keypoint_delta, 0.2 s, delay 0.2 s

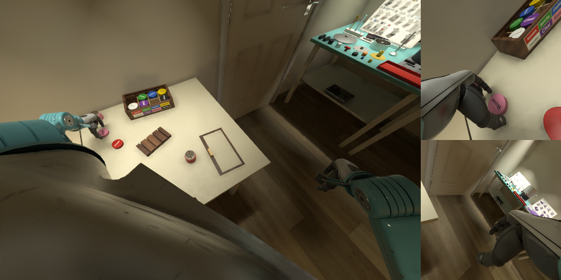R 371 478 154, 0 100 1, 61 -1 80, 33, tips 16 14 124, 15 79 125, 6 44 74. L -540 596 437, 1 100 0, 27 0 -96, 40, tips 14 -9 124, 15 -85 125, 7 -43 74. Base. Head 31 57. Camera 620, 0 84 54, 100 0 0

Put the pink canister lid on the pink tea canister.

R500500500503500503498500496t500500500i500500500m500500500 L500510500499500505501499496t501497500i500502500m500500500 B500500500
